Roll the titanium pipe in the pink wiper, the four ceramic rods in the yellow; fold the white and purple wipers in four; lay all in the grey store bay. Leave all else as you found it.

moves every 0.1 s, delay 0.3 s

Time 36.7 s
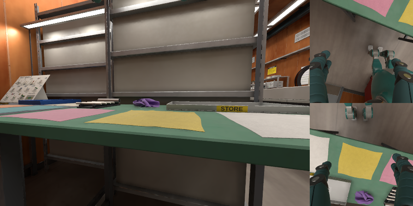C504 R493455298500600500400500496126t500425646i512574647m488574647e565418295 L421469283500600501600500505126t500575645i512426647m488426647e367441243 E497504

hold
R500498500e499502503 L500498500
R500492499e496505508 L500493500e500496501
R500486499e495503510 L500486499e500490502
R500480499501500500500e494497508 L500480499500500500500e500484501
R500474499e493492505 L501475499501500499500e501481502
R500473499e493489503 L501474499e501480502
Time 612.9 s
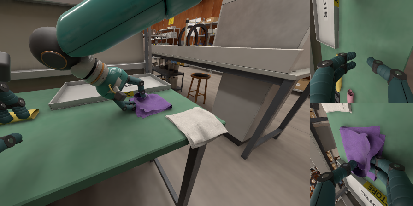C528 R486544338552568551437571470022t500480645i512519646m488519646e524475308 L441531286480578559539561431023t500520645i512481646m488481646e385470227 E474529

R500499500e498494499
R499499500
hold
R499500499
hold
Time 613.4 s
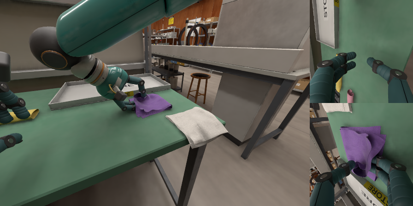C528 R486544338552568551437571470024t500478645i512520646m488520646e524474308 L441531286480578559539561431023t500520645i512481646m488481646e385470227 E474529

R498499500
R498500499
hold
hold
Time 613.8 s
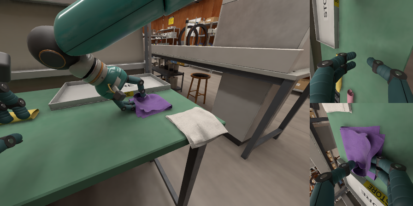C528 R485544338552568551437571470024t500478645i512520646m488520646e523473308 L441531286480578559539561431023t500520645i512481646m488481646e385470227 E474529

hold
R497500500
R494500499
R491500498
R489500498
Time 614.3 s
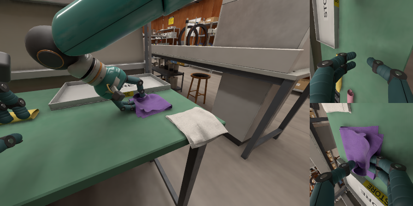C528 R485544338552568551437571470024t500478645i512520646m488520646e523474308 L441531286480578559539561431023t500520645i512481646m488481646e385470227 E474529

R487500498
R486500498
R485499498499500501500
R486497497499500502500
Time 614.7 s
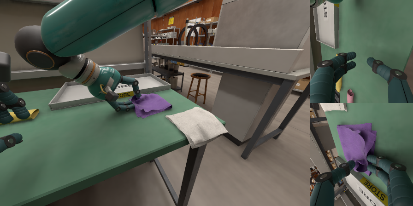C528 R481544337552568551437571470024t500478645i512520646m488520646e519475306 L441531286480578559539561431023t500520645i512481646m488481646e385470227 E474529

R488494497498500504500
R490492496497500506500
R493486497496500509500
R496481496495500512500
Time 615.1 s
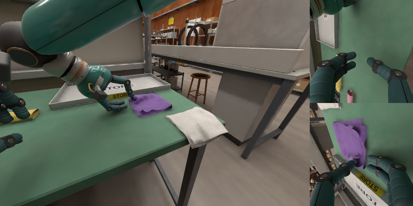C528 R474543336550571550435569468024t500479645i512520646m488520646e514475302 L441531286480578559539561431023t500520645i512481646m488481646e386470227 E474529

R501476497494500514500
R505475497493500514500e532478517
R509478499493500513500
R510482499494500512500
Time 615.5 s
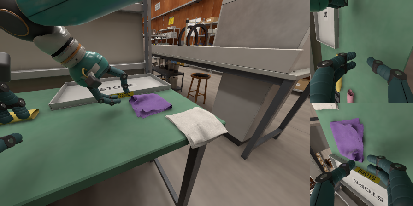C528 R471537334539580545426557465024t500479645i512520646m488520646e519471306 L441531286480578559539561431023t500520645i512481646m488481646e386470227 E474529

R506490499496500507500
hold
hold
hold
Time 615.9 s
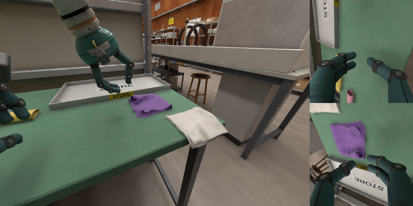C528 R475528333523590538417538460024t500479645i512520646m488520646e534463312 L441531286480578559539561431023t500520645i512481646m488481646e385470227 E474529

R503500502499501501500t500496500i500505500m500505500 L498498498500497498500
R505500504t500487500i500513500m500513500 L496497496501494496500
R506500505498500502500t500488500 L493496494501490493500
R507501506497500503500 L491495493501488491500
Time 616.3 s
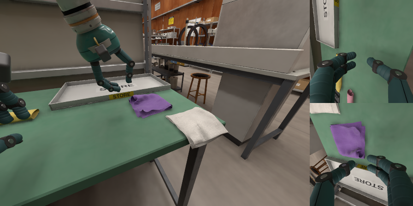C528 R475528333523590537417538460025t500478645i512520646m488520646e535463313 L441531286480579558539561431023t500520645i512481646m488481646e386470227 E474529

R508501507496501504500m500504500 L490494492501488491500
R508501507496501504500 L490494492502487491500
R507501507496500503500 L490494492502487490500
R507502507496500503500 L490495492501487490500
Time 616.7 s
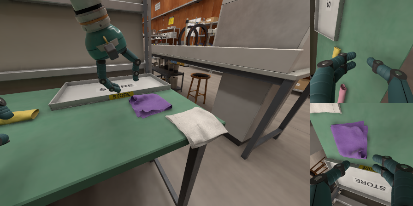C528 R477528336520592533415533459049t500467645i512532646m488532646e539463314 L438529283480580556556557440023t500520645i512481646m488481646e383470223 E474529

R507503506496501504500 L490496492501487490500
R507503506496501504500 L490495493502487491500
R507503506496500503500 L490496493502487491500
R506503507497500503500 L490496493501488491500
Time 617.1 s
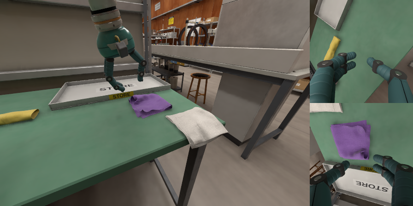C528 R480529338515595528413526458050t500466645i512533646m488533646e545464316 L433527280481582554574548454023t500520645i512481646m488481646e380469216 E474529

R506503506497501503500 L490496492501488490500e494511480
R506503506496501503500 L490496492501487490500e495528479
R505504506496500503500 L489497492501486491500e496529481
R505503507497500504500 L489496493501486492500e498517484
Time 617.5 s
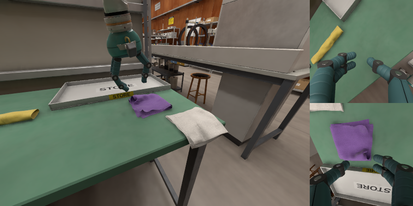C528 R483530341510597522412519457050t500466645i512533646m488533646e550465317 L429525277482583553588538470023t500520645i512481646m488481646e377468208 E474529

R506505506496501504500 L490497493501487492500e498508485
R506504505496501503500 L490497494501487492500
R505506505496500503500 L490498493501486492500
R504505506497500503500 L490497493501486491500
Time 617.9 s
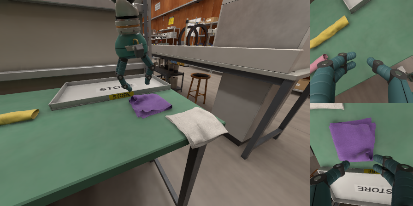C528 R485532344505598517410512457050t500466645i512533646m488533646e555467317 L425523273483585551596526489023t500520645i512481646m488481646e376478200 E474529

R505507506497500502500 L490497493501487491500
R504507506497500502500 L489497494501487492500
R504508505497500502500 L489497494501486492500
R504509505498500502500 L489497494501486492500
